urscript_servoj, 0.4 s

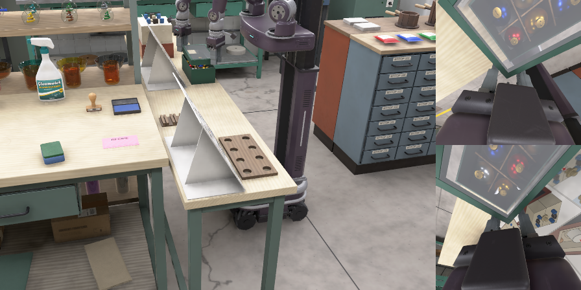R joints 8 22 44 90 -1 23 -143, 418 -243 118, 1 -1 -100, 70 72 0, 42. L joints -40 20 41 104 -3 16 -2, 299 -9 117, -1 3 -100, -71 -71 -1, 42. Torso joints 794. Base. Camera 882 2032 841, -25 -84 -49, -96 27 2
servoj([0.1414, 0.3884, 0.7671, 1.5779, -0.0201, 0.3977, -2.4916]) # right
rq_move(142) # right
servoj([-0.7024, 0.3534, 0.7115, 1.8150, -0.0500, 0.2871, -0.0330]) # left
rq_move(142) # left
set_torso([0.794])
set_base([0.000, 0.000, 0.0000])

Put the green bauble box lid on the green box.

servoj([0.1492, 0.4039, 0.7686, 1.5701, -0.0183, 0.3993, -2.5044]) # right
rq_move(146) # right
servoj([-0.7305, 0.3752, 0.7057, 1.7887, -0.0037, 0.2843, -0.0495]) # left
rq_move(145) # left
set_base([0.000, 0.000, -0.0001])
